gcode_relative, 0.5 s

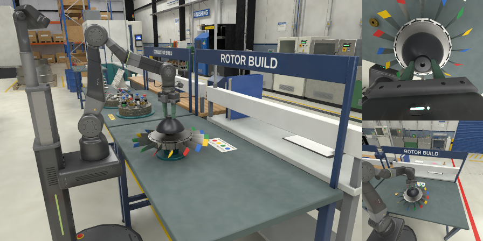R 430 -155 220, 0 0 -100, 45 -89 0, 43. Base. Camera -49 -1368 593, 39 87 -29, 91 -42 -3

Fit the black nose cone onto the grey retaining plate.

G91 G1 X0.0 Y0.1 Z-21.5 A0.0 B0.0 C0.0 S33.0
